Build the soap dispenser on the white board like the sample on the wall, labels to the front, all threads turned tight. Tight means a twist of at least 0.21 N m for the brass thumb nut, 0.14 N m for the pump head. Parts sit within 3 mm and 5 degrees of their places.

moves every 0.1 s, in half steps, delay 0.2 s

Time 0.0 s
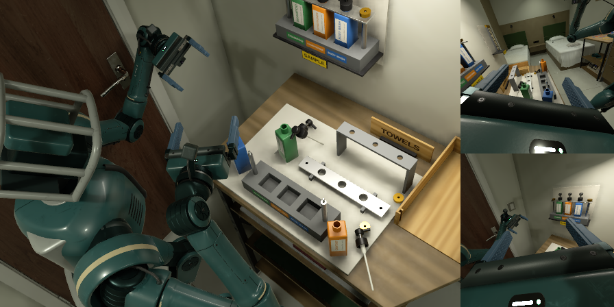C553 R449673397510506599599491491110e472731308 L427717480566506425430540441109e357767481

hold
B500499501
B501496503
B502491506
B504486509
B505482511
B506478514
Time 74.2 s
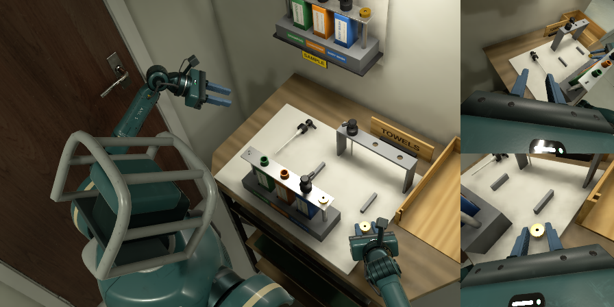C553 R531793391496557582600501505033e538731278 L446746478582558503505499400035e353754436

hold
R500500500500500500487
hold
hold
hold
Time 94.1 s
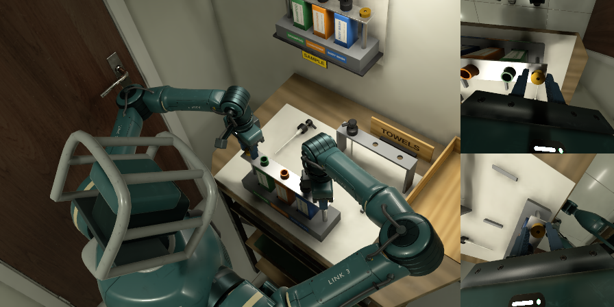C553 R504759394500600500505500400034e536686328 L459759437500600500430500571034e387716457

R500500500500388500500 L500500500500388500500e500496500
R500500500500388502500 L500500500502388500500
R500500500500388502500 L500498500502388500500
R500500500500388500500 L500500500500388500500
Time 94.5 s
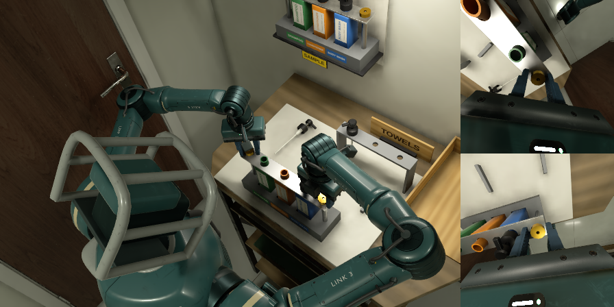C553 R504759394500600501577500436034e537689328 L459759437500600499400500496034e387716457

R500500500500388500500e502508500 L500500500500388500500
R500500500500388500500 L500500500500388500500
R500500500500388500500 L500500500500388500500
R500502500500388502500 L500500500500388500500
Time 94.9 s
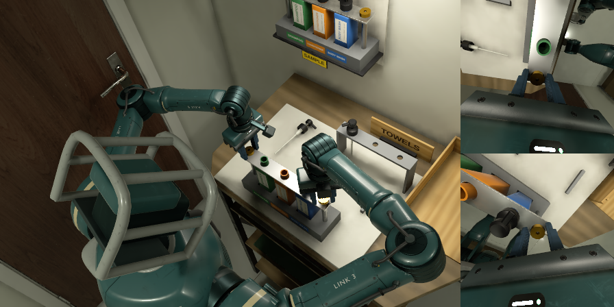C553 R504759393500600500599500515034e538692328 L459759437499600500436499423034e387716457

R500502500500388502500e502510499 L500500500502388500500e498494500
R500500500502388500500 L500500500502388500500
R498500500500388500500 L500500500500388500500
R500500500500388500500 L500500500500388500500
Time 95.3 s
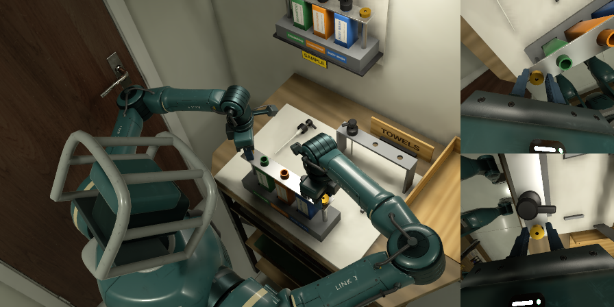C553 R504759394500600500556500583034e539695327 L459759437500600500514500401034e387716457

R500500502500388500500e502508499 L500500502500388500500
R500500500500388502500 L500500500502388500500
R498500500500388502500 L500500500500388500500
R500500500500388500500e500504502 L500500498500388500500
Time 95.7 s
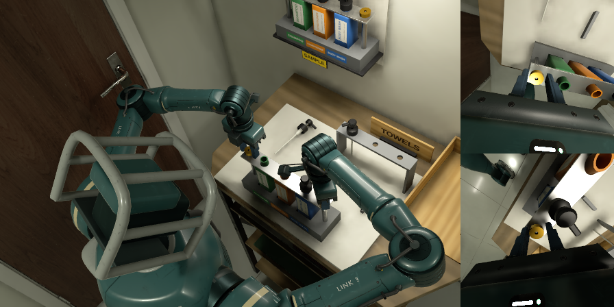C553 R504759394500600501476499597034e540697327 L459759437500600500583500444034e387716457

R500500500500388500500 L500500500500388500500
R500500500500388500500 L500500500500388500500
R500500500500394500500 L500500500500392500500e500496500
R500500500500420500500 L500500500500420500500
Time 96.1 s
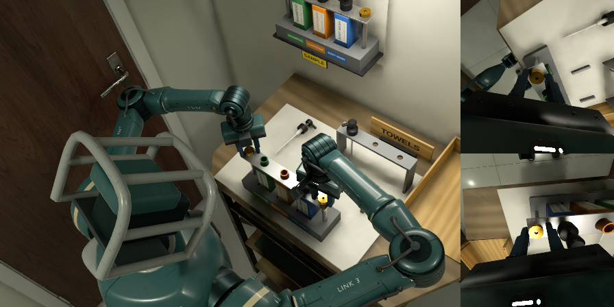C553 R504759394500600501412500548034e540698327 L459759437500600500597500523034e387717456

R500500500500456500487 L500500500500456500487
R500500500500492500500 L500500500500492500500
R500500500500524500500 L500500500500524500500
R498500500500564500500 L500500500500564500500
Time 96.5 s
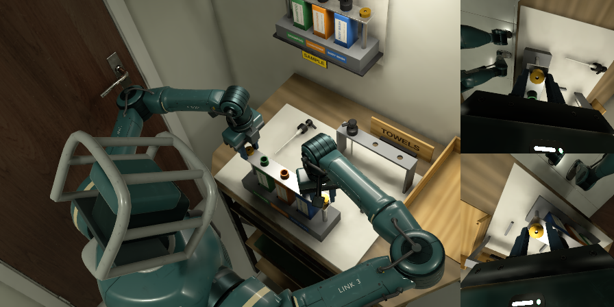C553 R504759394500600501400500491033e540700327 L459759437500600500568500573034e387717457

R498500500500596500500e498488500 L500500502500596500500
R498500500500610500494 L500500502500608500494
R496500499500612500500 L501500502500612500500
R496500499500614500500 L501500502500614500500
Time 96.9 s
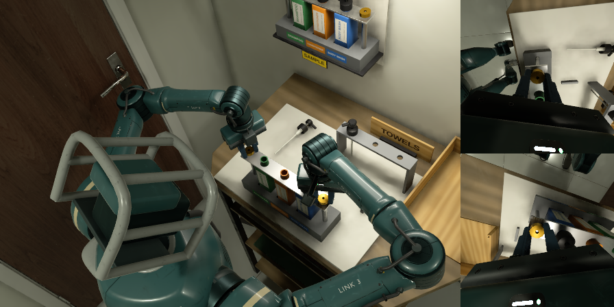C553 R504759394500600501405500532025e540699327 L459759437500600500592500540025e387717457

R496500499500614500500e498486500 L503500503500614500500
R496500501500614500500 L503500503500612500500
R496500501500614500500 L503500503500614500500
R496500501500614500500 L506500501499612498500
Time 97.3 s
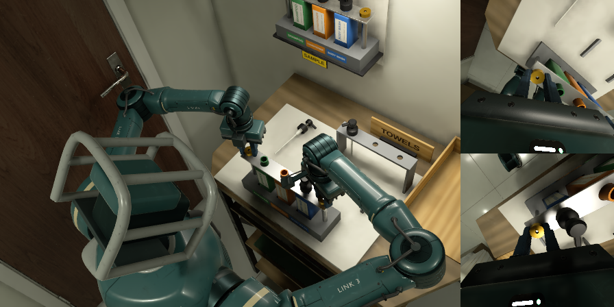C553 R505759393500600501459499591025e540697327 L458759437499600500591501459025e387717457

R495500503500614500500e495486503 L506500501499612498500e499492498
R495500503500614500500 L506500501499614498500
R495500503500612500500 L506500499499614498500
R495500505502612500500 L506500499499612498500
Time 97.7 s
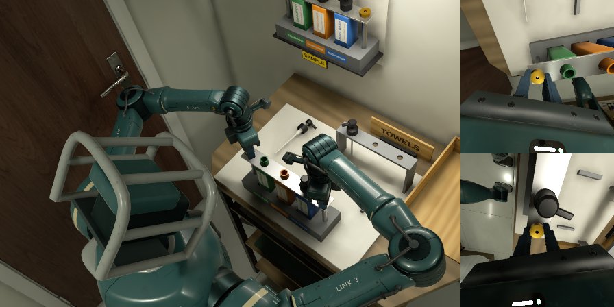C553 R505759393501600500541499591025e539695327 L458759437499600500531500405025e387716457

R497500505502614500500e495484503 L507500498499614498500
R497500505502614500500 L507500498498614500500
R497500505502616500500 L507500498496614499500
R499500506502614499500 L505500495496614499500
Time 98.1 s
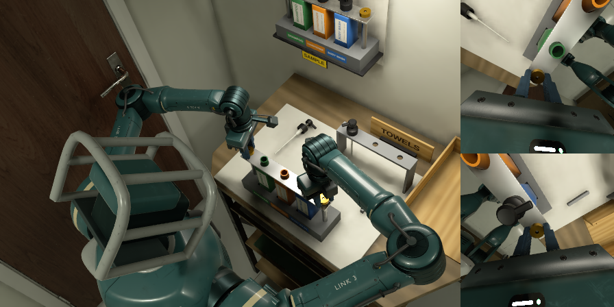C553 R504759393500600500595500532025e539693327 L458759438499600501451500413025e387716457

R499500506502614499500e493482502 L505500495496614499500
R501500506502614499500 L503500495498614500500
R501500506502614499500 L503500495498614500500
R501500504500614498500 L503500495498614500500e500494500
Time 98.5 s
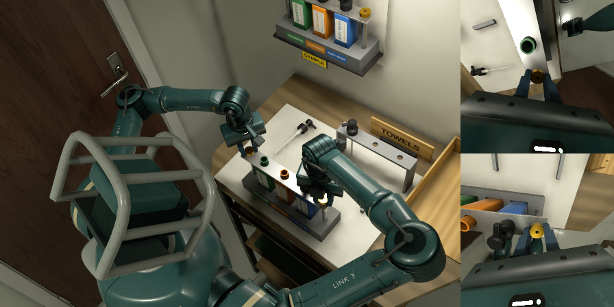C553 R504759393500600500587500451025e538690327 L459759438499600501403500477025e387716457

R501500504500614498500 L501500494498614501500
R501500504500614498500 L501500494498614501500
R501500502500614498500e489478503 L501500496498614501500
R501500502500616498500 L499500496498614501500
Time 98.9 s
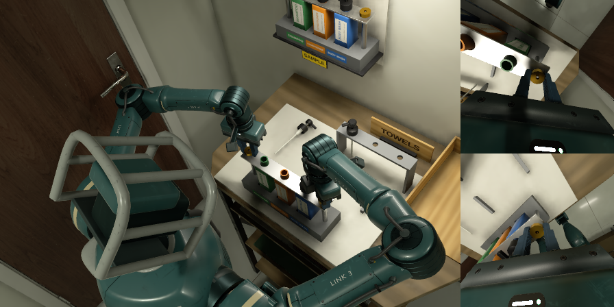C553 R504759393499600500522500403025e537687328 L459759438500600501418499557025e387715457

R501500502500610498500 L499500496498608501500
R501500502500580498500 L499500498498580501500
R502500500500548498500 L499500498498548501500
R502498500500522500500 L499500498500522502500
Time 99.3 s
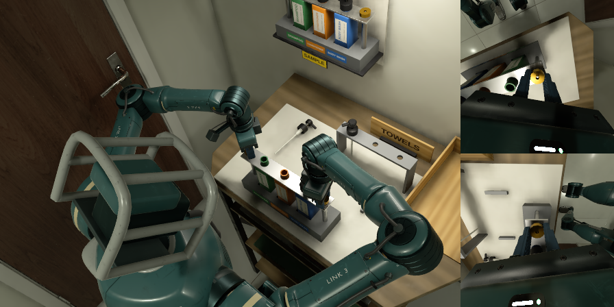C553 R504759393500600500443500418025e535683328 L459760437500600500486500599025e387716457

hold
hold
R502498500500486500510 L498500500500486500510
R502500500500468500509 L498500500500468500509
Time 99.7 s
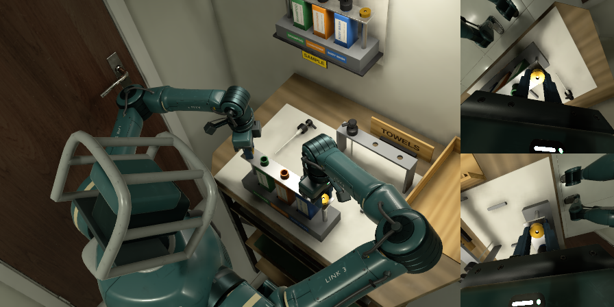C553 R504759393500600500426500432025e535682328 L459760437500600500508500600025e387716457

R502500500500436500500 L500500500500434500500e500496500
R498500500500404500500 L500500500500404502500
R498500500500390500500 L500500500500392500500
R500500500500388500500 L500500500500390500500
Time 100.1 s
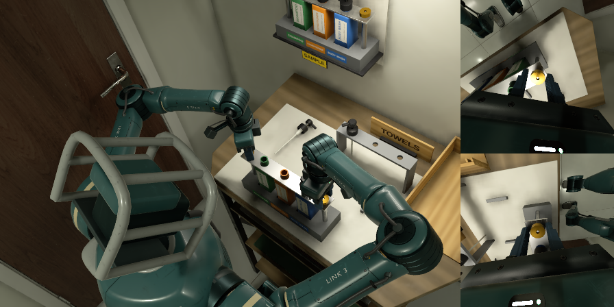C553 R504759394500600501446500416034e535683328 L459760437500600500483500599035e387716457

R500500500500388500500e504512499 L500500500500388500500
R500500500500388500500 L500500500500386500500
R500500500500388500500 L500500500500388500500e500496500
R500500500500388500500 L500500500500388500500
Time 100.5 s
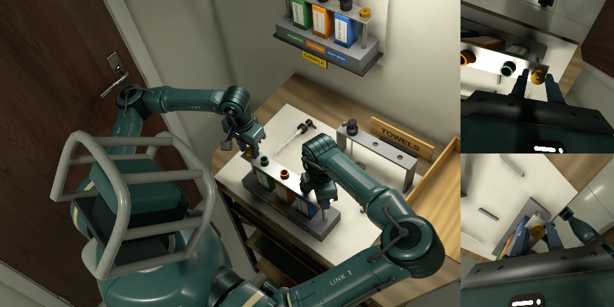C553 R504759394500600501525501403034e537687328 L459760437500600500416500555034e387716457

R500502500500388500500 L500500500500388500500
R500502500500386500500 L500500500500386500500
R500500500500388502500e502510499 L500500500502388500500
R500500500500388502500 L500500500502388500500
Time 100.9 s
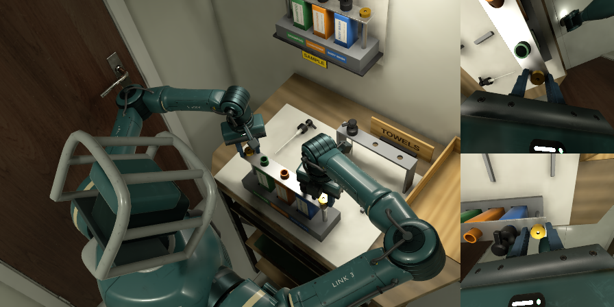C553 R504759394500600501588500453034e538690328 L459760437500600500403500475034e387716457

R500500500500388500500 L500500500500388500500
R500500500500388500500 L500500500500388500500e500496500
R500500500500388500500 L500500500500388500500
R500500500500388500500 L500500500500388500500
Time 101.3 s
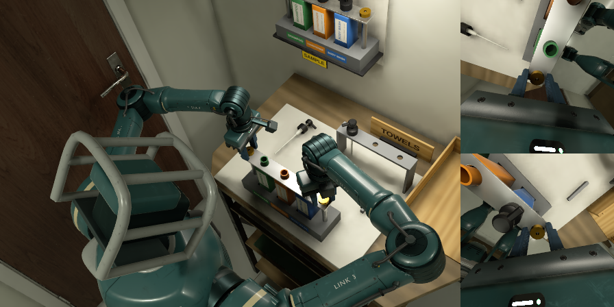C553 R504759394500600500594500534034e539693328 L459760437500600500453500412034e387716457

R498500500500386502500e503506497 L500500500500386500500
R500500500500388502500 L500500500502388500500
R500500500500388500500 L500500500502388500500
R500500500500388500500 L500500500500388500500
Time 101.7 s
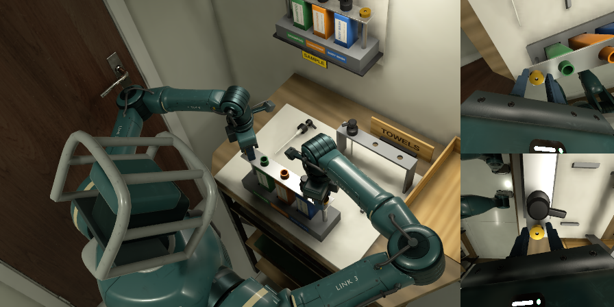C553 R504759394500600500538500593034e539695328 L459760437500600500535500406034e387716457

R500500500500388502500e503506497 L500500500500388500500
R500500500500388502500 L500500500500388500500
R500500500500390500500 L500500500500390500500e500496500
R500500500500388500500 L500500500500388500500
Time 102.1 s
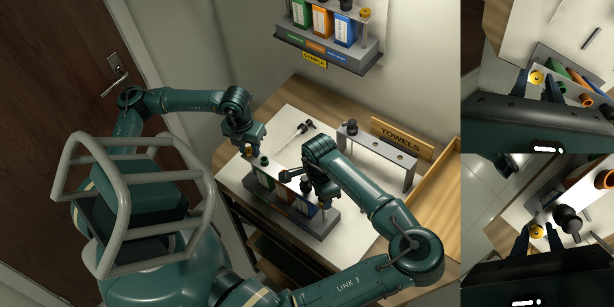C553 R504759394500600500457500590034e540697327 L459760437500600500593500463034e387717456

R500500500500386500500 L500500500500386500500
R500500500500392500500 L500500500500392500500
R500500500500422500500 L500500500500422500500
R500500500500456502487 L500500500500456500487
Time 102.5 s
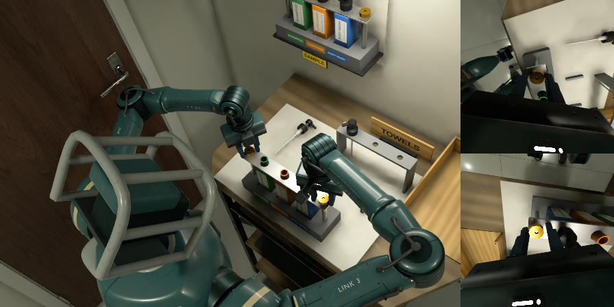C553 R504759394500600500404500529034e540700328 L459759437500600500590500544034e387717457

R500500500500492500500e500496498 L500500500500492500500
R500500500500524500500e498490501 L502500500500524500500
R498500500500562500500 L502500500500564500500
R498500500500594500500 L500500500500596500500
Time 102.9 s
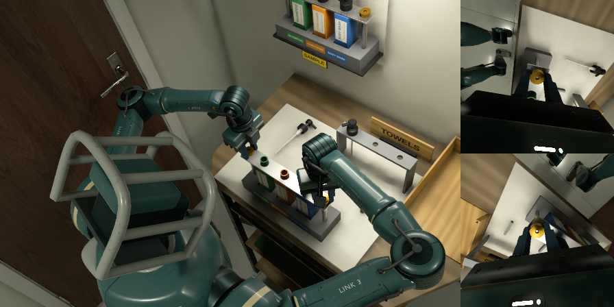C553 R504759394500600501400500492026e540700327 L459760437500600500568500573026e387717456

R498500500500610500494 L500500502500610500494
R496500499500614500500 L501500502500614500500e502490500
R496500499500612500500e498488500 L501500502500614500500
R496500501500612500500 L503500503500614500500
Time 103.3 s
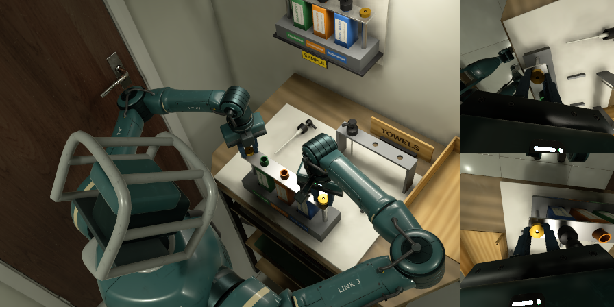C553 R504759394500600501414500551025e540699327 L459760437499600500598501521025e387717456

R496500501500614500500 L503500503498614500500
R496500501500614500500e498488501 L503500503499614498500
R496500501500614500500 L506500501499614498500
R495500503500612500500 L506500501500612498500
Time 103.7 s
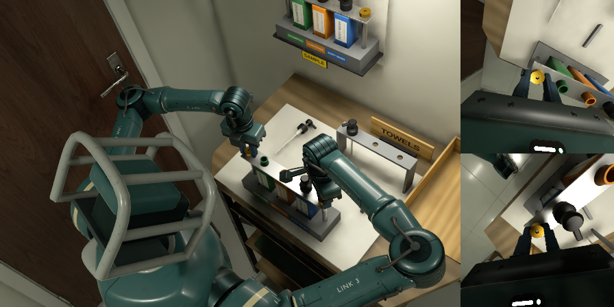C553 R505759393500600501479499598025e540697327 L458760437499600500581501442025e387716457

R495500503500612500500e495484505 L506500501499614498500
R495500503500614500500 L506500499499616498500
R495500503500614500500 L506500499499614498500
R497500505502614500500 L507500498499614498500
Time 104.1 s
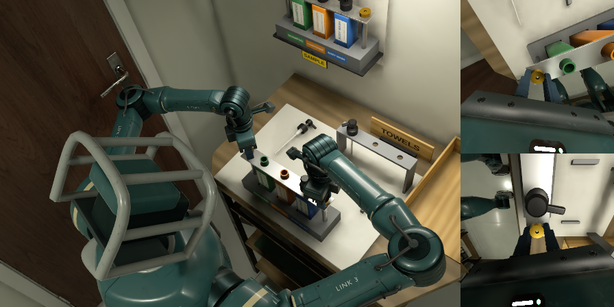C553 R504759393500600500559500581025e539695327 L458760437499600500511500401025e387716457

R497500505502612500500 L507500498497614497500
R497500505502614500500e495486503 L507500498496616499500
R499500506502614499500 L505500495496614499500
R499500506502614499500 L505500495498614500500
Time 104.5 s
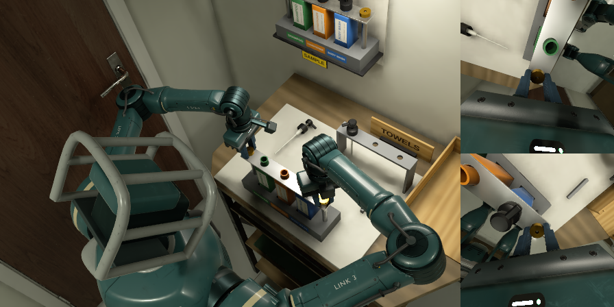C553 R504759393500600500599500511025e539693327 L458760438499600501434500425025e387716457

R499500506502612499500e493482504 L503500495498614500500
R501500504500612498500 L503500495496614499500e500496500
R501500504500614498500 L503500495496614501500
R501500504500614498500 L501500494498614501500
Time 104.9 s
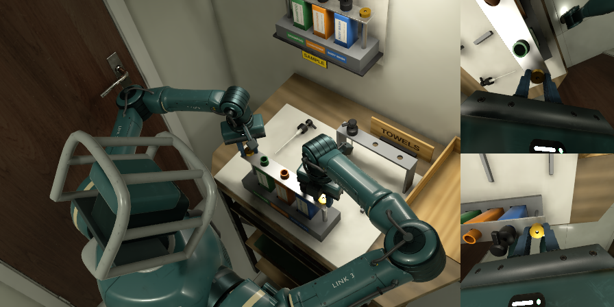C553 R504759393500600500575500434025e538689327 L459760438500600501400500498025e387716457

R501500504500614498500 L501500496498616500500
R501500502500614498500 L501500496498616500500
R501500502500614498500e491480502 L501500496498614501500
R501500502500608498500 L499500496498608501500
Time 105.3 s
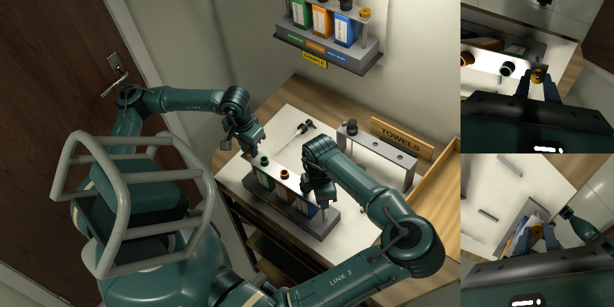C553 R504759393500600500501500400025e537686328 L459760438500600500432500573025e387716457

R501500502500578498500 L499500498498580500500
R502500500500546500500 L499500498498548500500e500490500
R502500500500520500500 L499500498500522500500
hold
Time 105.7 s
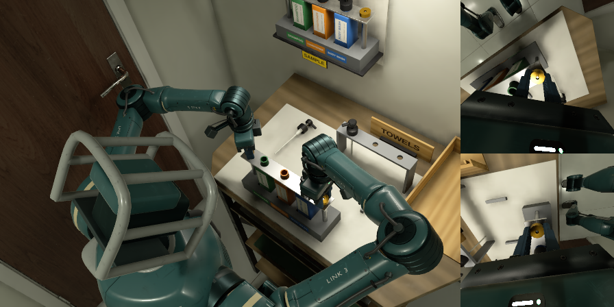C553 R504759393500600500434500425025e535683328 L459760437500600500499500600025e387716457

hold
R502500500500486500510 L498500500500488500510
R502500500500468500509 L498500500500470500509
R500500500500434500500 L498500500500436500500
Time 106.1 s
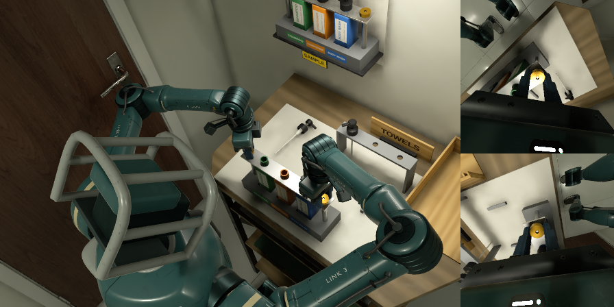C553 R504759393500600500427500432025e535683328 L459760437500600500508500600025e387715457

R498500500500406500500e504510499 L500500500500404500500
R500500500500390500500 L500500500500390500500
R500500500500388500500 L500500500500388500500
R500500500500388500500 L500500500500386500500
